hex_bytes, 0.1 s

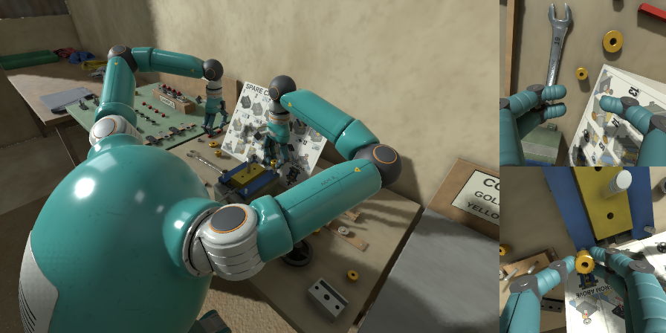R 89 472 644, 0 100 0, -49 0 87, 15, tips 0 -16 145, 12 16 146, -12 16 146. L -120 495 873, 0 100 0, 48 0 87, 36, tips 0 28 130, 12 -26 131, -12 -26 130. Base. Camera 1453, 1 61 79, 100 -2 0

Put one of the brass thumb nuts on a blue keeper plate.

8067F381B7DA7F3802FFA800800800800800800800800800800800800800800800B60800800800800800800800800800800800800
